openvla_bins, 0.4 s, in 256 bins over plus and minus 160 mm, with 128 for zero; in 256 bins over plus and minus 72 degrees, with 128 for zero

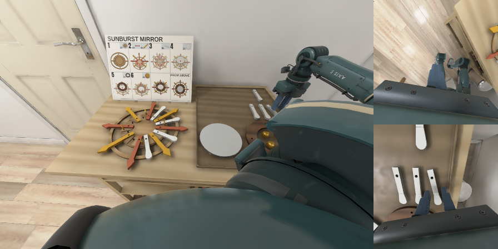R 415 -80 565, -1 70 72, 98 -14 14, 28. L -377 145 160, 2 70 71, 81 -43 40, 0. Base. Head -37 46. Camera 1191, 0 -70 -72

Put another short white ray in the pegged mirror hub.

127 140 136 129 129 129 64 128 128 128 128 128 128 1 128 128 128 128 128
